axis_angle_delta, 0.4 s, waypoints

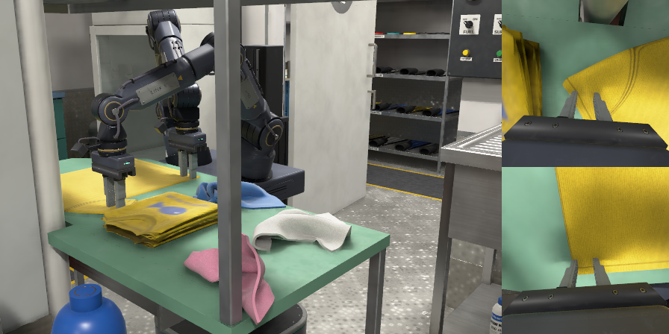R 290 135 874, 0 0 -100, 3 -100 0, 28. L 578 218 874, 1 0 -100, 3 -100 0, 30. Base. Camera 1189 1248 1267, -70 -67 -26, -69 72 0

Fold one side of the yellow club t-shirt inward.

right position: 0.0 -0.1 -0.2; rotation: -0.68 0.72 -0.12 0.1; gripper: 2.4
left position: 0.0 0.0 -0.3; rotation: -0.36 0.93 0.00 0.6; gripper: 2.7
base: 0.0 0.0 0.0
